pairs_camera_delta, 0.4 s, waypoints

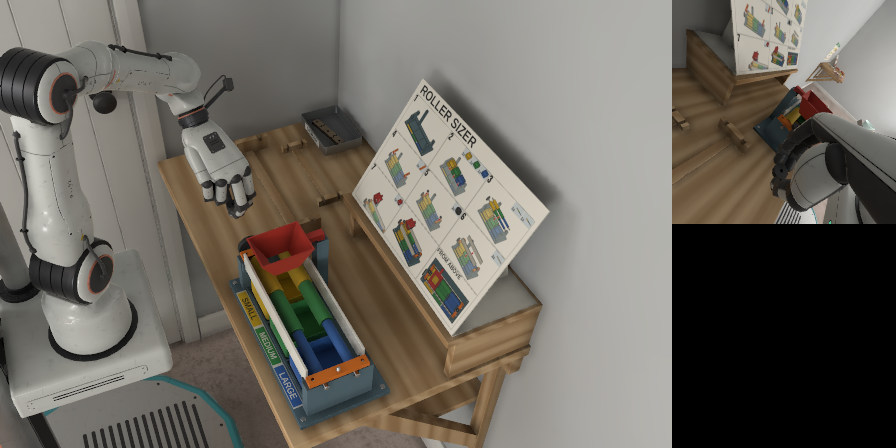R -225 -48 1618, -2 71 71, 64 55 -53, 20, tips 21 45 176, 34 87 178, 8 86 177, -14 60 79, -31 59 72. Base. Camera 1232, 2 -71 -71

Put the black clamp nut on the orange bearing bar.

position x=+65 y=+13 z=-151 rotation rx=-0.1 ry=+0.5 rz=+0.7 grip=-15 thumb thumb_x=+2 thumb_y=+15 thumb_z=-4 index index_x=-2 index_y=-9 index_z=-3 middle middle_x=+0 middle_y=-7 middle_z=-3 ring ring_x=+0 ring_y=+0 ring_z=+0 little little_x=+1 little_y=+0 little_z=+0 | base forward=+0 left=+0 turn_left=+0.0
